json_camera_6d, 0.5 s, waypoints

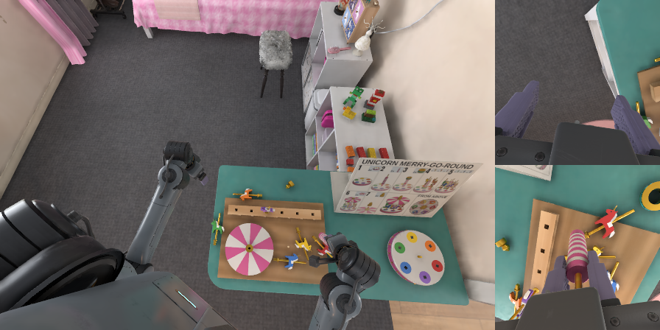R 282 264 683, 9 11 99, 37 92 -14, 27. L -212 37 817, 0 36 93, 82 54 -21, 94. Base. Head 35 69. Camera 913, 0 -36 -93
{"right": {"position": [0.282, 0.264, 0.683], "rotation": [0.926, -0.375, -0.046, 0.365, 0.920, -0.141], "gripper": 0.027}, "left": {"position": [-0.212, 0.037, 0.817], "rotation": [0.577, -0.761, 0.296, 0.817, 0.538, -0.209], "gripper": 0.094}, "base": [0.000, 0.000, 0.000], "head": [0.615, 1.200]}

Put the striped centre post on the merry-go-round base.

{"right": {"position": [0.282, 0.273, 0.705], "rotation": [0.926, -0.375, -0.046, 0.366, 0.920, -0.141], "gripper": 0.000}, "left": {"position": [-0.212, 0.046, 0.839], "rotation": [0.577, -0.761, 0.296, 0.817, 0.538, -0.209], "gripper": 0.094}, "base": [0.000, 0.000, 0.000], "head": [0.615, 1.200]}
